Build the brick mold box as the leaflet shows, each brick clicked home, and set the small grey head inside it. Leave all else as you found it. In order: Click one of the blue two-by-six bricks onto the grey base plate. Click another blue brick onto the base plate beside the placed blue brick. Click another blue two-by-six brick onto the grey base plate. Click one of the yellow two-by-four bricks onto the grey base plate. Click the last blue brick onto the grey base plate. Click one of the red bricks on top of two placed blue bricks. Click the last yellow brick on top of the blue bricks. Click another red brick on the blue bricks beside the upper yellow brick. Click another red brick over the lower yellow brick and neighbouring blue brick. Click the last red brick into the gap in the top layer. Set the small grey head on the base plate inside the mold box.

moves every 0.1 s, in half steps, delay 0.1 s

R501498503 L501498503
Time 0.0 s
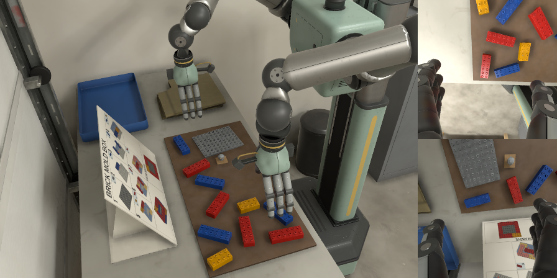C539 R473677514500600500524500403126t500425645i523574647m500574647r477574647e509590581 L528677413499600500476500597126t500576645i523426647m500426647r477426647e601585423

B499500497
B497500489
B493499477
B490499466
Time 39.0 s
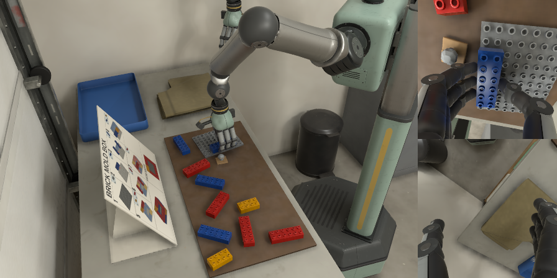C539 R518677621500600500447500415126t500425645i523574647m500574647r477574647e591590642 L501725517503600498458503591029t500525644i523478646m500478647r477477646e527598475

L502478501t500502500i500497500m500497500r500497500
L500464506t500507500i500492500m500492500r500492500
L494468519496500499500t500511501i500490500m500490500r500490500
L488482532490500497500t500508501
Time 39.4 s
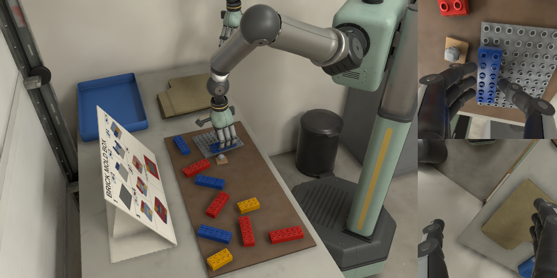C539 R518677621500600500447500415126t500425645i523574647m500574647r477574647e591590643 L500719519503600497458504591041t500530644i523471647m500471647r477471647e528594476

L485496535490502497500m500496500r500496500e472502556
L485506533492502500500e470520541
L494520519e473528525
L501530504498500499500
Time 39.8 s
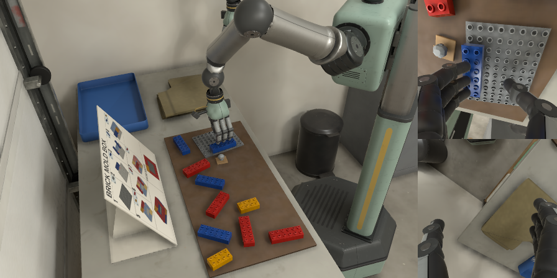C539 R518677622500600500447500415126t500425645i523574647m500574647r477574647e591590643 L497720525504600491459510591049t500534645i523467647m500467647r477467647e523597485

L506538495
L506548494
L506546494
Li500499502m500499502r500499502
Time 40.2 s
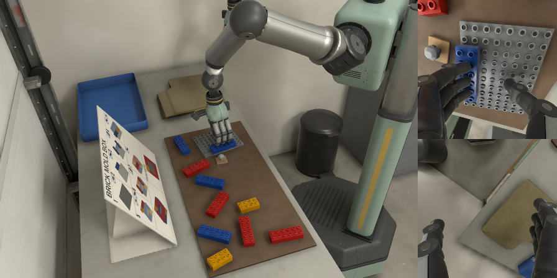C539 R519676622499600500447500415126t500425645i523574647m500574647r477574647e591590642 L497723525505599488459513590049t500534645i523468645m500467645r477468645e520598489

L506540494i500499503r500499503
hold
L506534494m500500503
L504502495515498505500r500500504
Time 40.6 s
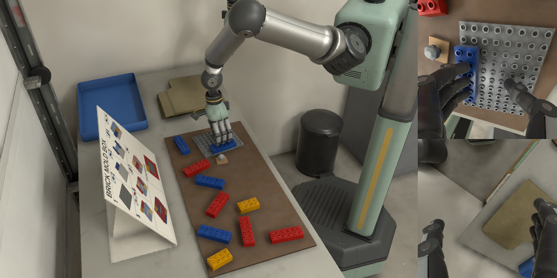C539 R519677622499600500447500415126t500425645i523574647m500574647r477574647e591590642 L497723525505599486459515590050t500534645i523467645m500466645r477467645e520598491

L502470492521496507500i500500503
L499460468517482507500i500500502m500501501
L502464440508464507500i500501500m500501499r500501500
L503480411503446505500i500501499r500501498
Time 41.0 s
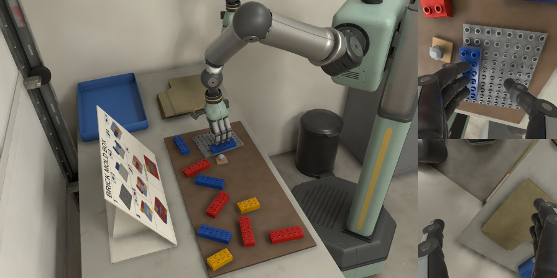C539 R518677621500600500447500415126t500425645i523574647m500574647r477574647e591590642 L496718521503600495451506587050t500534645i523466648m500467648r477466649e528597475

L499492389501432504500
L497498377499426502500i500500499
L496500379497428501500
L498498380497428501500
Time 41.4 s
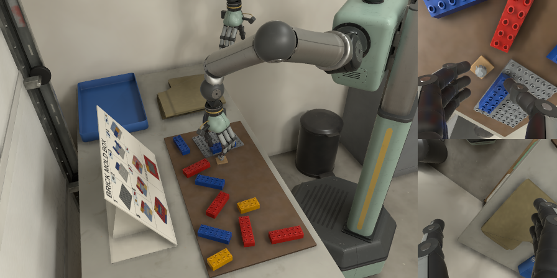C539 R518677621500600500447500415126t500425645i523574647m500574647r477574647e591590643 L495717497503600498415504552049t500534645i523467647m500467647r477467647e540603454

L499496378497428501500e552502455
L499496378497428503500e544492472
L499496378497428503500e538492478
L499496378497428501500
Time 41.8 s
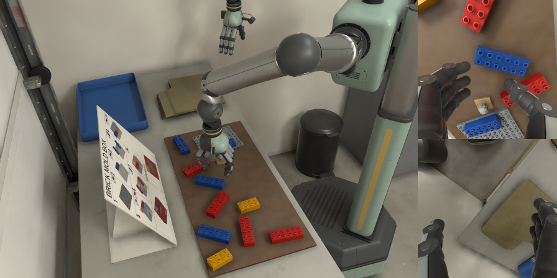C539 R518677621500600500447500415126t500425645i523574647m500574647r477574647e591590643 L494717471502600499400502500049t500534645i523467647m500467647r477467647e551603446

L499498378497428501500
L499498378497428503500
L497498382499428504500
L497498382499426504500
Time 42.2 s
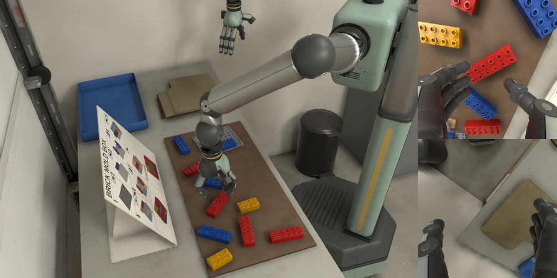C539 R518677621500600500447500415126t500425645i523574647m500574647r477574647e591590643 L493717444502600500415501448049t500534645i523467647m500467647r477467647e556603442

L499500391497430501500
L499506411497436501500
L501512444497448501500
L501514471497462501500
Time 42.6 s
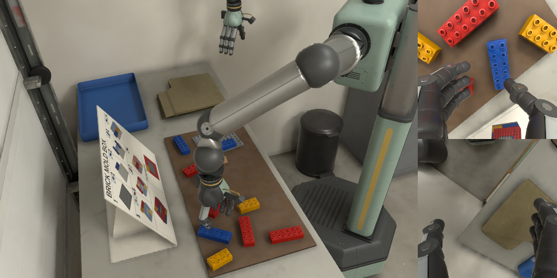C539 R518677621500600500447500415126t500425645i523574647m500574647r477574647e591590643 L492718422501600501451501413049t500534645i523467647m500467647r477467647e556609439

L502514486497474501500
L503508497499486502500
hold
hold
